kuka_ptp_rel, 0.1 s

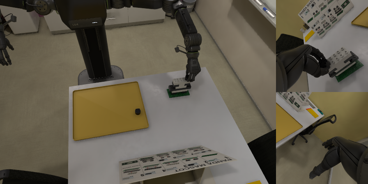R joints 26 107 -7 128 93 -66 38, 408 -353 1057, 0 0 -100, 100 0 0, 81, tips 13 -10 103, 18 89 104, 3 90 105, -11 90 102, -24 88 86. L joints 103 73 -115 72 102 -43 -6, 568 516 888, 0 -1 -100, -100 3 0, 24, tips 12 -20 104, 19 -58 105, 5 -57 104, -9 -34 48, -18 -34 43. Torso joints 639. Base. Camera 1183 98 1709, -57 12 -81, 20 98 1

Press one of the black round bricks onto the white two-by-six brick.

R: PTP_REL {A1 -0.03, A2 0.00, A3 0.05, A4 -0.01, A5 0.02, A6 -0.01, A7 -0.01}
L: PTP_REL {A1 0.11, A2 0.00, A3 0.05, A4 -0.03, A5 -0.01, A6 -0.17, A7 -0.01}
L: GRIP(9.6)
L: SET_thumb({thumb_x -0.8, thumb_y 5.0, thumb_z 2.1})
L: SET_index({index_x 0.1, index_y -2.8, index_z 1.0})
L: SET_middle({middle_x 0.3, middle_y -2.8, middle_z 1.1})
L: SET_little({little_x -0.4, little_y -1.0, little_z -1.0})
